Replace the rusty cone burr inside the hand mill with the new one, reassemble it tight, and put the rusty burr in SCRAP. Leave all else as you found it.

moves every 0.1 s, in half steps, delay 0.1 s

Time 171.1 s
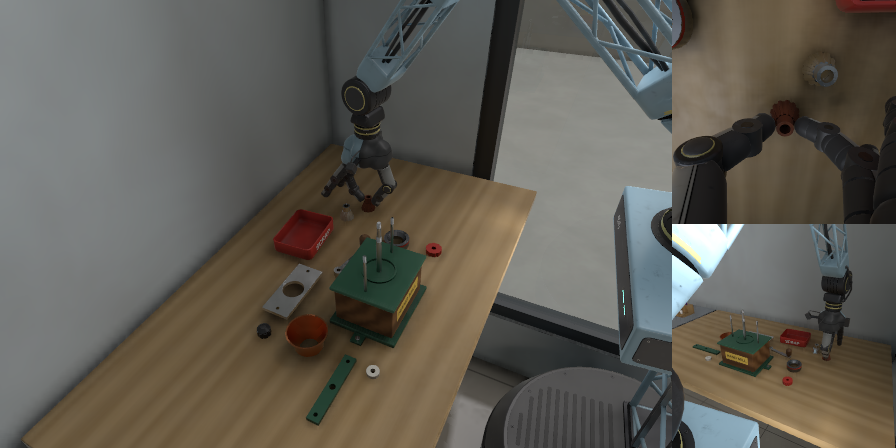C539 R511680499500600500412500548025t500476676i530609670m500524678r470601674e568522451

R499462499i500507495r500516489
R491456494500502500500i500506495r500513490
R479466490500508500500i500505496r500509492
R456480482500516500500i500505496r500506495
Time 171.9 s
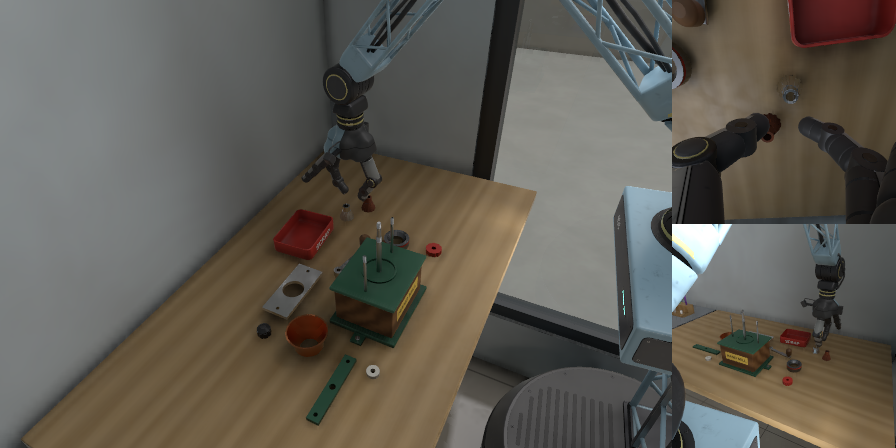C539 R498671493500600500420500560030t500472676i530621660m500525678r470625657e564521443

Ri500503497
R500500500
hold
Ri500503497
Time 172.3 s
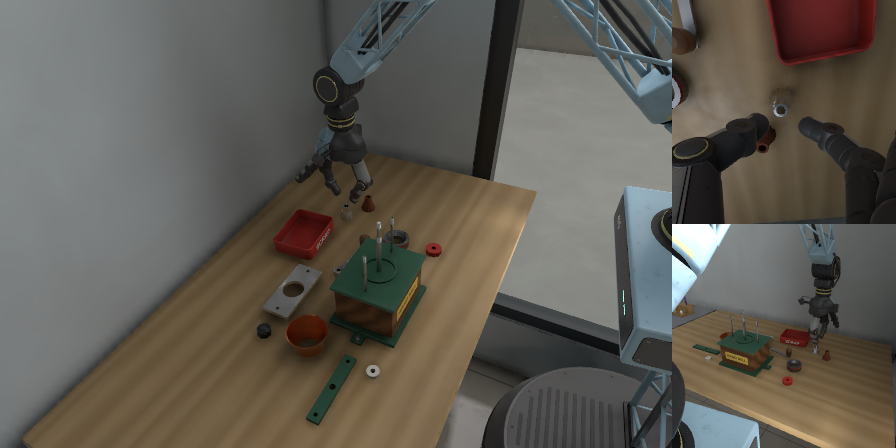C539 R496670492500600500422500562030t500472676i530619662m500525678r470625657e564522442

R501506499i500503497
R503518494i500503497
R503530491i500503497
R503534494
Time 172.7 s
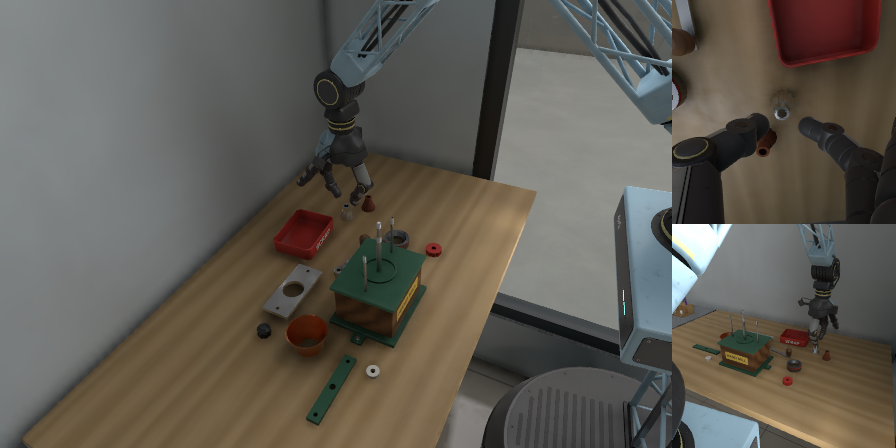C539 R496674491500600500422500562030t500472676i530617664m500525678r470625657e563523443

R503534497
R501530499
R500522500i500506495
hold
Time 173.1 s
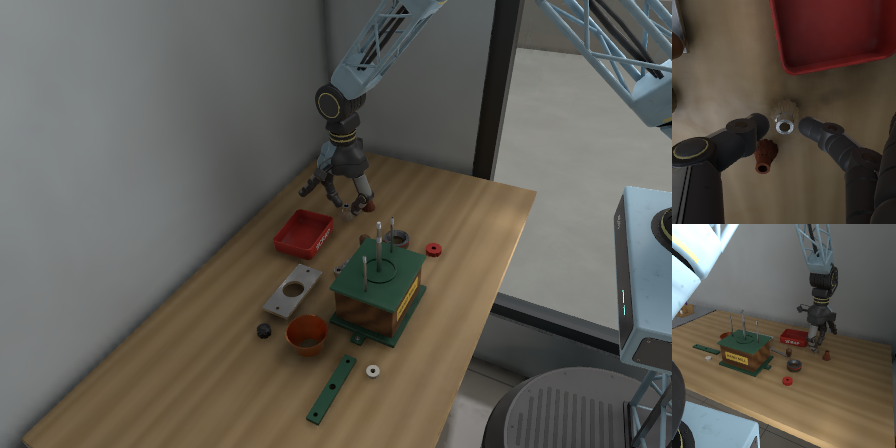C539 R496680491500600500422500562030t500472676i530616665m500525678r470625657e560526444

hold
R500500500i500505496
Ri500505496
Rt500501500i500506495m500499500
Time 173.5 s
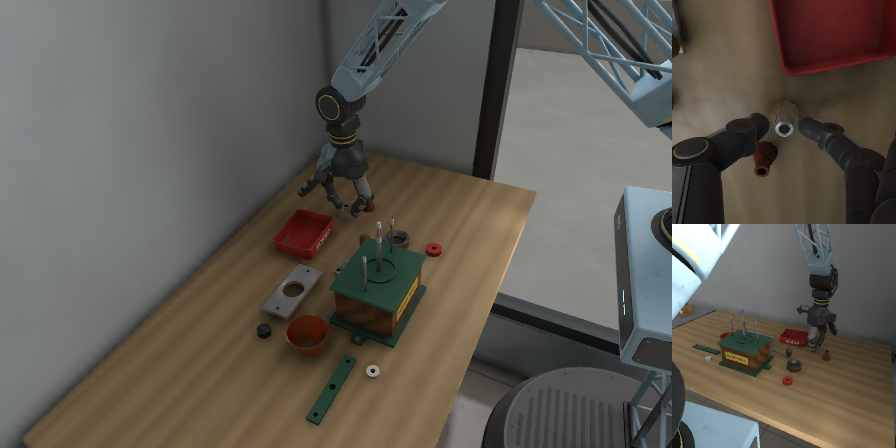C539 R496680491500600500422500562030t500472676i530621661m500525678r470625657e560526444

Rt500505500m500496500
hold
Rt500505500m500496500
Rt500505500m500496500
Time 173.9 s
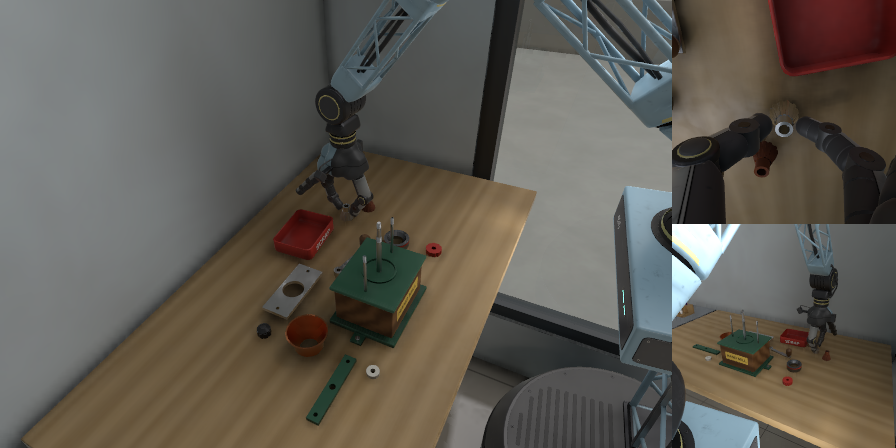C539 R496680491500600500422500562022t500477676i530624657m500522678r470625657e560526444

Rt500505500m500496500
Rt500505500m500496500
Rt500505500m500496500
Rt500501500m500499500
Rt500503499i500499501m500494498r500498501
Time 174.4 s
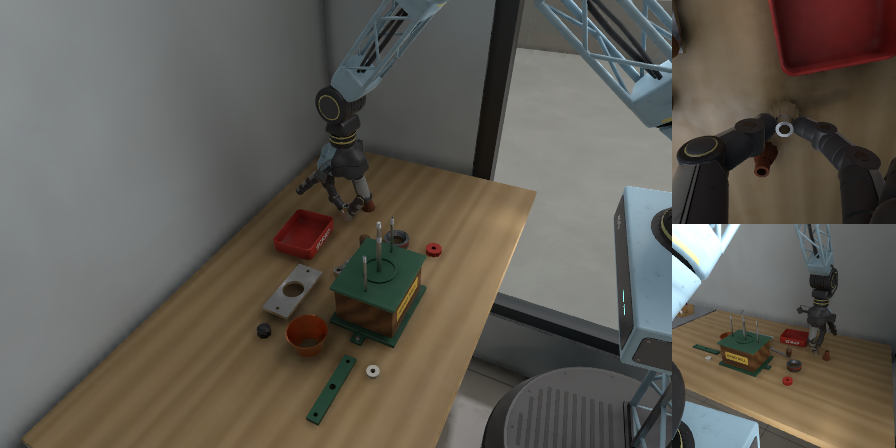C539 R497680491500600500422500562015t500481676i530625657m500519678r470625657e560526444

Rt500506497i500495505m500490496r500494505
Rt500507497i500492507m500488495r500493506
R500496500t500508497i500492507m500488496r500492506
R501474499i500492506r500492506
R501448493i500491506r500492506
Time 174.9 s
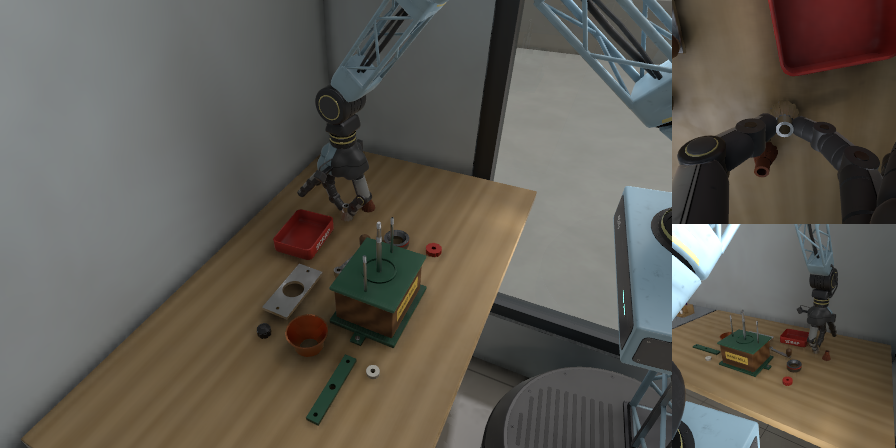C539 R496680491500600500422500562012t500482676i530617664m500517678r470616664e561525444

R505422474i500493505r500492505
R509412453500498500500i500492505r500492505
R515416431500494500500i500492505r500492505
R517426416499494499500i500495503r500492505
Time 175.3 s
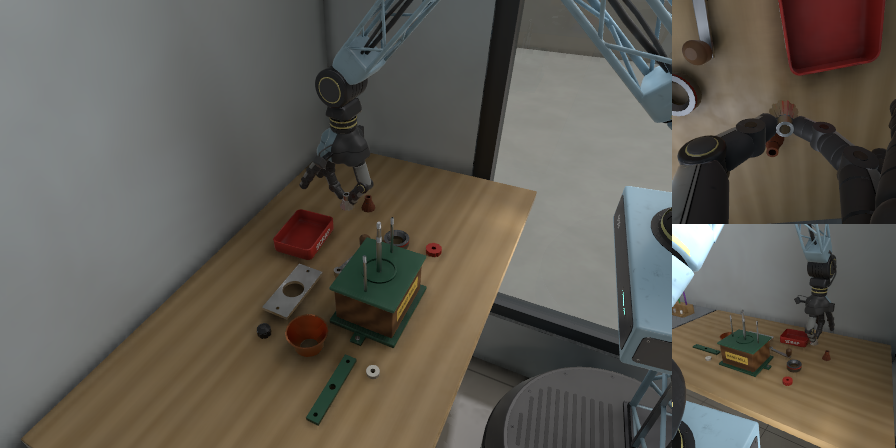C539 R498662483499600500421499561012t500482676i530605671m500517678r470606671e569514435

R520436408499494499500i500496502r500492504
R520436408499494499500
R520436408499494499500i500497501
R519436409499494499500i500497502r500496501
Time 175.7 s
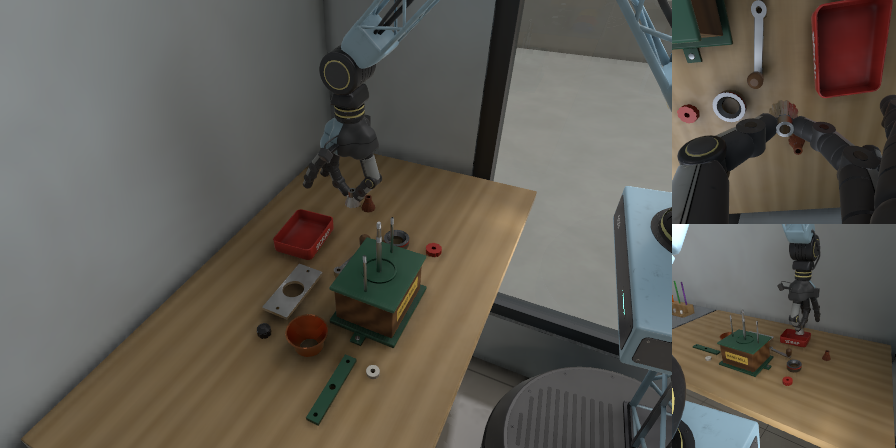C539 R502649464499600500418499558012t500482676i530601674m500517678r470598675e580504424

R519436406499494499500i500496502
R520436405499492499500
R519434406500492500500i500499500
R519436409500494497500i500499500
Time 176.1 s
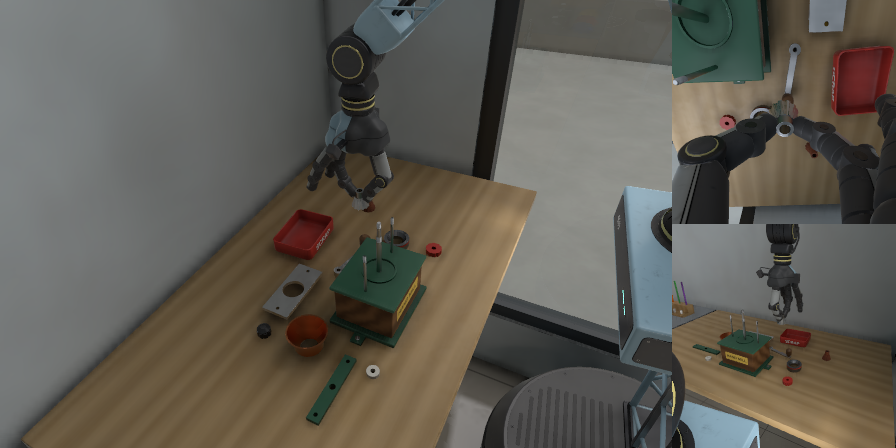C539 R506638448499600500416499554012t500482676i530597676m500517678r470594676e592496414

R520436408499494499500
R519438406499494499500i500497501
R519438409499494499500
R517448414499494499500
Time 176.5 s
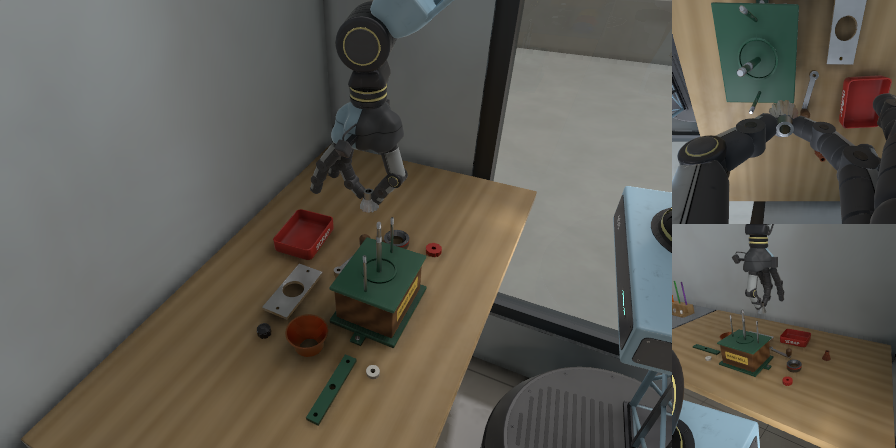C539 R510626429499600500414499550012t500482676i530595676m500517678r470594676e604490406

R513480435
R508514460499498499500
R503522483499498499500
hold
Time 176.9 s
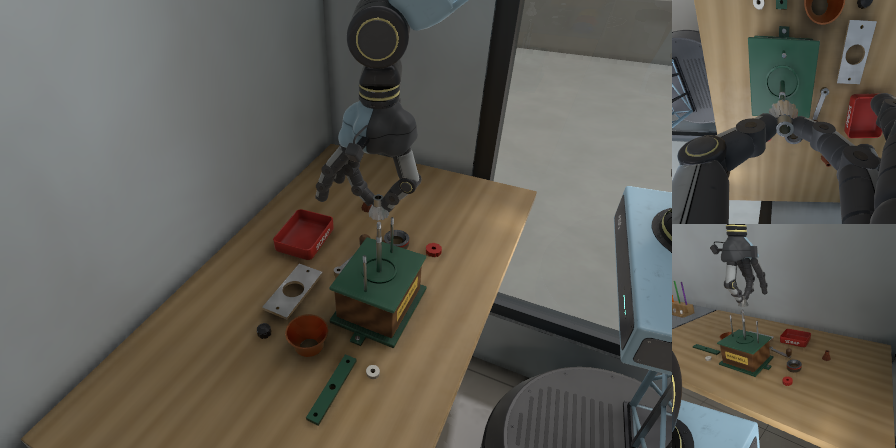C539 R512623417500600500412500548012t500482676i530595676m500517678r470594676e607489404

hold
hold
hold
R500502500
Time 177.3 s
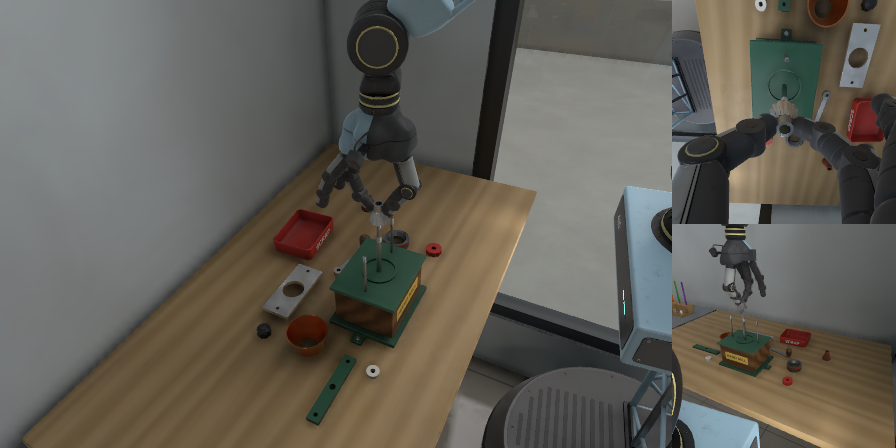C539 R512624417500600500412500548012t500482676i530595676m500517678r470594676e607489404

R500504503
R500506503
R500508503
R500510500
